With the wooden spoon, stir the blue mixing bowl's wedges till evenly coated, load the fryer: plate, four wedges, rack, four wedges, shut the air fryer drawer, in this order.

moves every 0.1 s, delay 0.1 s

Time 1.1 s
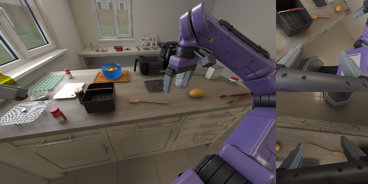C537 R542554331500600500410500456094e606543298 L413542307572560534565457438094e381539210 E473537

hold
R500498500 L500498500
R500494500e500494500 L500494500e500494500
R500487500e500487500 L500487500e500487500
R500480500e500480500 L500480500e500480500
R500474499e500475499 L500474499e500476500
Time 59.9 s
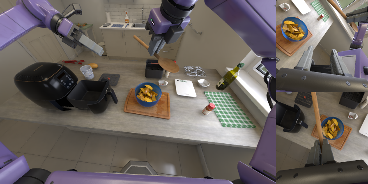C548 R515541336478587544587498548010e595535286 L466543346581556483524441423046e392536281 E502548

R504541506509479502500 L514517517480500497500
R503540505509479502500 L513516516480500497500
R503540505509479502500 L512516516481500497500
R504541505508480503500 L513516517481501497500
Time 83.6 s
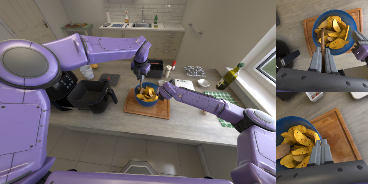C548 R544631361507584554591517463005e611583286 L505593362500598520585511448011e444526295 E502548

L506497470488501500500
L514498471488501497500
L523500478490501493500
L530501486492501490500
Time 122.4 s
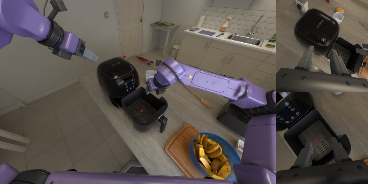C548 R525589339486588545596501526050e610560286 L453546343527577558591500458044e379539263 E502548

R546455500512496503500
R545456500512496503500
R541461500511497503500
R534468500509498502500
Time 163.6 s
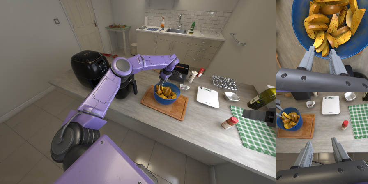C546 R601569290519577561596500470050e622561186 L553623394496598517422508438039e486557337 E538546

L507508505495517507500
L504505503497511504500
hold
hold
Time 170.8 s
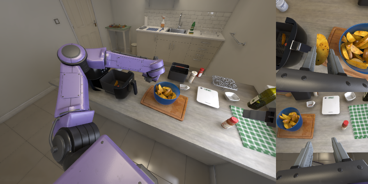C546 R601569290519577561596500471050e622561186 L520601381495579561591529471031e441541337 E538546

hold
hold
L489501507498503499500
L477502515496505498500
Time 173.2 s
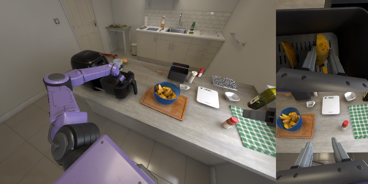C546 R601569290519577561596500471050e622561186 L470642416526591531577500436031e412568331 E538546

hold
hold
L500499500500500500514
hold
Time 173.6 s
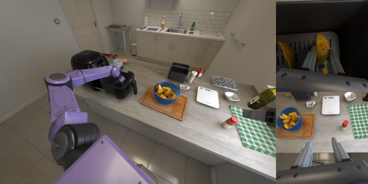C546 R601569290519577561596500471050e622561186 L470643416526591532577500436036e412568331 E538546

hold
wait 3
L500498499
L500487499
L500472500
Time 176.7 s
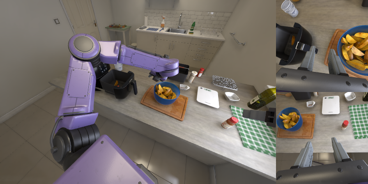C546 R601569290519577561596500471050e622561186 L527595379482574565586544474036e457532333 E538546

L515513506491509498500
L520518508488513498500
L522519509487515497500
L523519509487516497500
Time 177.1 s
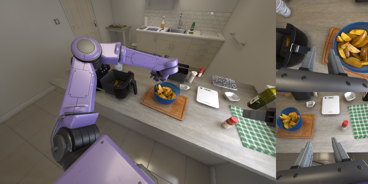C546 R601569290519577562596500471050e622561186 L532599381489580559583540460033e457537337 E538546

L523519508487515497500
L523519507487515497500
L523519507486515497500
L522519507486516497500
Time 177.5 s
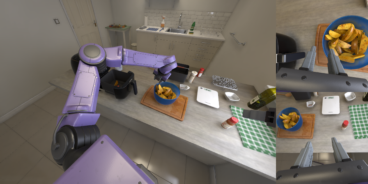C546 R601569290519577561596500471050e622561186 L540606384502589545574529440033e459544340 E538546

L522518508486516497500
L522518507487516497500
L522518507487515497500
L522519506487515497500
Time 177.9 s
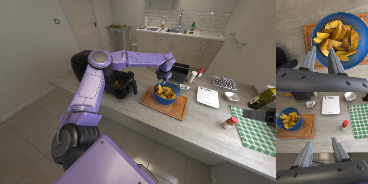C546 R601569290519577561596500471050e622561186 L548613386511595528561515423033e465551342 E538546

L522518507486515497500
L522518507487515497500
L521517507487515497500
L520517505488514497500
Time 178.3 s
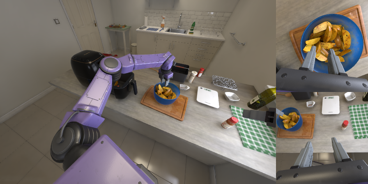C546 R601569290519577561596500470050e622561186 L557620389518598506544497410033e476559342 E538546

L518514505489513497500
L512509503493509498500
hold
hold
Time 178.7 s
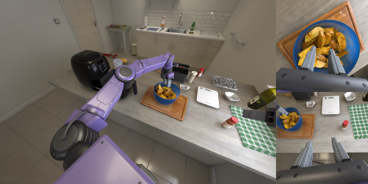C546 R601569290519577561596500470050e622561186 L562624390520598493533487407033e488566338 E538546

L499499500500500499500
hold
hold
L501511500
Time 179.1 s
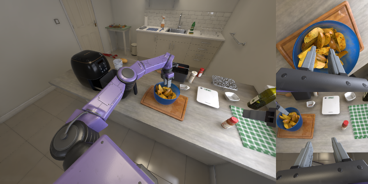C546 R601569290519577561596500471050e622561186 L562624390521598493533486406033e488566338 E538546

L502523500
L502535499
L503539499
L503536499
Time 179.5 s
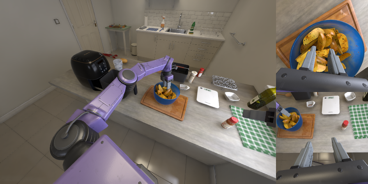C546 R601569290519577561596500471050e622561186 L562632390521598493533486406033e489571338 E538546

L504531499
L504524499
L504519499
L502512500
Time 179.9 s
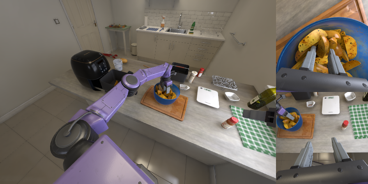C546 R601569290519577561596500471050e622561186 L564643389521598493533486407033e492577336 E538546

L501506500
hold
hold
hold
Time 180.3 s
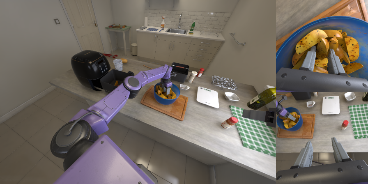C546 R601569290519576562596500471050e623561186 L565644389521597493533486406033e493578336 E538546

L500503501500500501497
hold
hold
L501503501500500500497
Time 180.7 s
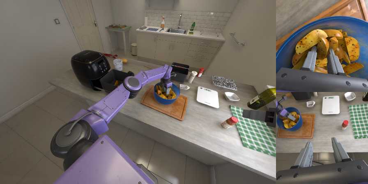C546 R601569290519577562596500471050e622561186 L564644389521597493532486406030e493578336 E538546

hold
L500502501500499500497
hold
L500502501501499501497
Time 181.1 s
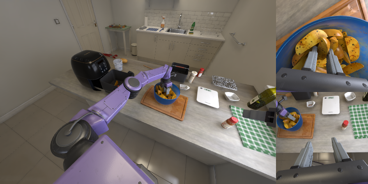C546 R601569290519577562596500471050e622561186 L564645389521597493533486406026e493578336 E538546

hold
hold
L500500501500500500500
L500497501
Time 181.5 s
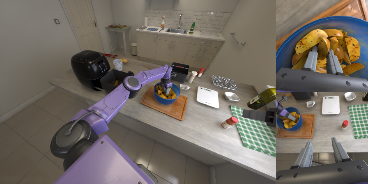C546 R601569290519577562596500471050e622561186 L564645389521598493533487407026e493578336 E538546

L500491501
L498482501
L497471500
L496461499
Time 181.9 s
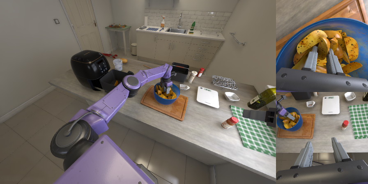C546 R601569290519577561596500471050e622561186 L564641389521598493533486407026e490574337 E538546

L496452498
L497446497
L496443497500499500500
L494443496501498500500
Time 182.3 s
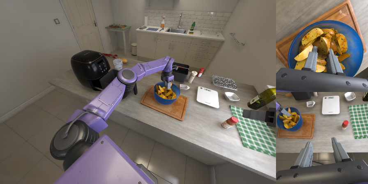C546 R601569290519577561596500471050e622561186 L563624389521598494533487407026e486564339 E538546

L487451496504494501500
L480465495508489501500
L474479495510485500500
L471489495512483500500
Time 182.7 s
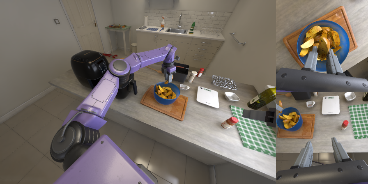C546 R601569290519577562596500471050e622561186 L556607388521598504544495410026e473554341 E538546

L471494495512483500500
L472496494512483500500
L472496494512483500500
L472495494512483500500
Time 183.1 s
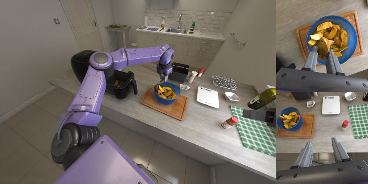C546 R601569290519577561596500471050e622561186 L546605386518595524562507422026e458549342 E538546

L471495495512483500500
L471496495512482500500
L470496495512482500500
L470496494512482500500
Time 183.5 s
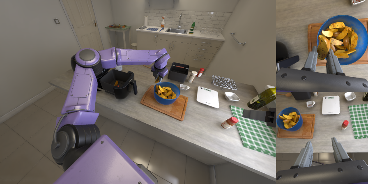C546 R601569290519577561596500471050e622561186 L537604384513591539575517436026e449545340 E538546

L470495494512483501500
L470495494512482501500
L471494495511483501500
L473495495511484500500
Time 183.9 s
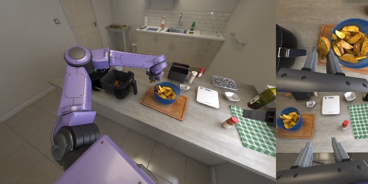C546 R601569290519577561596500471050e622561186 L526602382503584554587525457026e443542338 E538546

L479496496508488500500
L487498498505492501500
L495499499
L499500500500499501500
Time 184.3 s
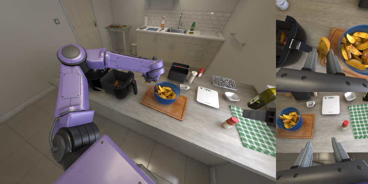C546 R601569290519577561596500471050e622561186 L520601381495579562592528472026e441541337 E538546

hold
hold
L487501503496503503500
L474503507492506506500
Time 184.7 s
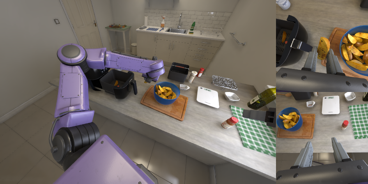C546 R601569290519577561596500471050e622561186 L519601381494579561592528472026e440541337 E538546

L462505510487508509500
L456506512485509510500
L453506512484510511500
L453505512485510511500
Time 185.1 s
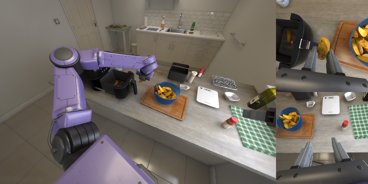C546 R601569290519577562596500471050e622561186 L506603385491586549585533459026e430544335 E538546

L453505512485510511500
L453505512484510511500
L452505513484511511500
L452504513484511510500
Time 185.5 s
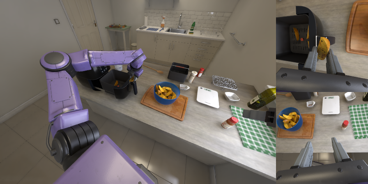C546 R601569290519577562596500471050e622561186 L489604390484593534574534442026e423547333 E538546

L452504512484511510500
L453504512484511509500
L453504512483511509500
L453503512483511508500
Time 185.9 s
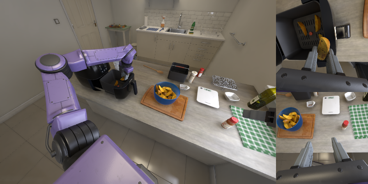C546 R601569290519577562596500471050e622561186 L472606394477596517561528426026e421547331 E538546

L454503512483511507500
L454503512483512507500
L454503512483512506500
L454506512483512506500
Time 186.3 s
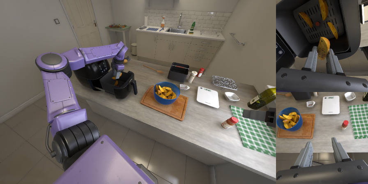C546 R601569290519577562596500471050e622561186 L456607399470595501548516414026e423546332 E538546

L457516512484510506500
L462529511487509505500
L474544508492506503500
L485553505
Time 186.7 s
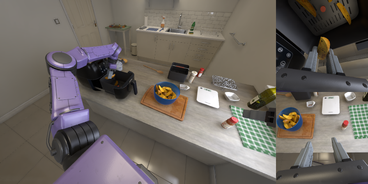C546 R601569290519577562596500471050e622561186 L441614403463592487536502407026e427549336 E538546

L492558503499501501500
L495557502
L497549501
L498540501
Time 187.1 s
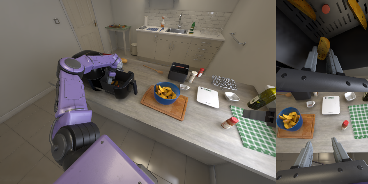C546 R601569290519577561596500471050e622561186 L437634405461591485535500406026e429558339 E538546

L499530501
L500524500
L500514500
hold
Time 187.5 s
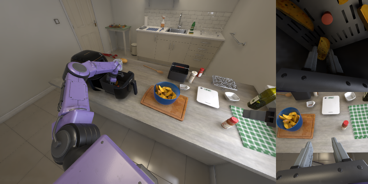C546 R601569290519577561596500471050e622561186 L437646405461591486535500406026e431562341 E538546

hold
hold
L501500500500500500514
hold
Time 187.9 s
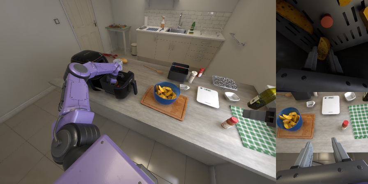C546 R601569290519577561596500471050e622561186 L437646405462591486535500406039e431562341 E538546

hold
hold
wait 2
L500498499
L500489499
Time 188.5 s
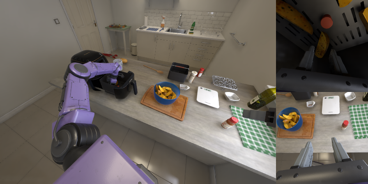C546 R601569290519577561596500471050e622561186 L437646405462591486535500406040e431562341 E538546

L501478499
L503464499
L503455498
L504448498
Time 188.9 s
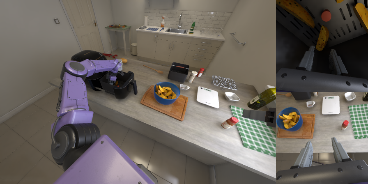C546 R601569290519577561596500471050e622561186 L438633404462591486535500406040e429557339 E538546

L504446497500500500500
L504447498
L503450498
L502459498
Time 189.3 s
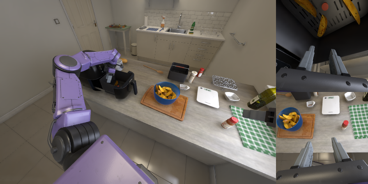C546 R601569290519577561596500471050e622561186 L439615404462592487535501406040e427549336 E538546

L502469498
L502482499
hold
hold
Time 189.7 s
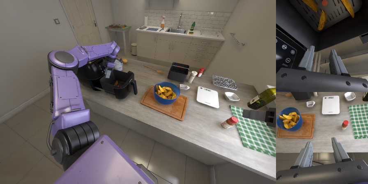C546 R601569290519577561596500471050e622561186 L440608404462591486535500406040e428545335 E538546

hold
hold
B505500494
B513500484
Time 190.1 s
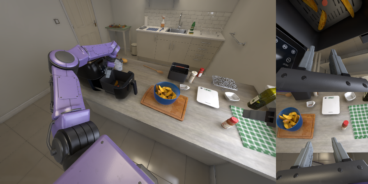C546 R601569290519577562596500471050e623561186 L440608404462591486535500406040e429545335 E538546

B523499471
L505501503 B533499459
R506503502 B541498450
B548498442
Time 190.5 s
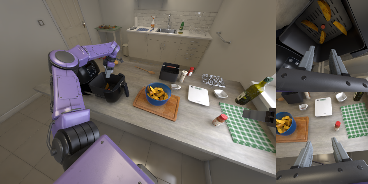C546 R601569290519577561596500470050e622561187 L440609403462591486535500406040e425545331 E538546

L503500501 B554497434
B559496428
B562496424
B563495423
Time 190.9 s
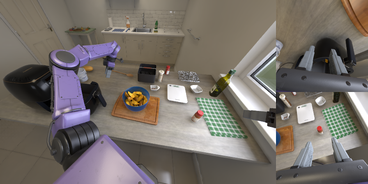C546 R601569290519577561596500471050e623561185 L441609404462591486535500406040e430545335 E538546

B564495422
B563495424
B560496429
B555496433
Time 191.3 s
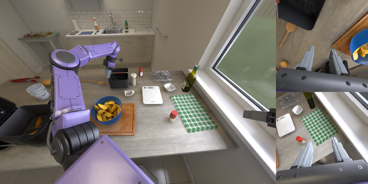C546 R601569289519577561596500471050e622561185 L440609404462591486535500406040e429545334 E538546

B549497440
B543497449
B535498458
L497499497 B526498469
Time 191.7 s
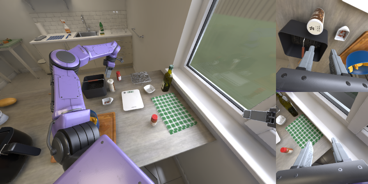C546 R601569289519577561596500471050e622561185 L440609404462591486535500406040e428545334 E538546

R497498498 B517499481
R496498498
L495499498
R496498499
